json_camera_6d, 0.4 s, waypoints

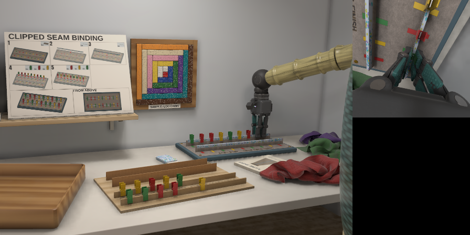R 358 67 1656, -2 98 19, -37 -18 91, 11. Base. Camera 1200, 2 -98 -19
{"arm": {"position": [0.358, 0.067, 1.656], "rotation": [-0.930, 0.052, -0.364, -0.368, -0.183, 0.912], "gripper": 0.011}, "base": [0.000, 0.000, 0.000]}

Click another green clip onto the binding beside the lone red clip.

{"arm": {"position": [0.358, 0.066, 1.656], "rotation": [-0.930, 0.056, -0.364, -0.368, -0.183, 0.912], "gripper": 0.028}, "base": [0.000, 0.000, 0.001]}
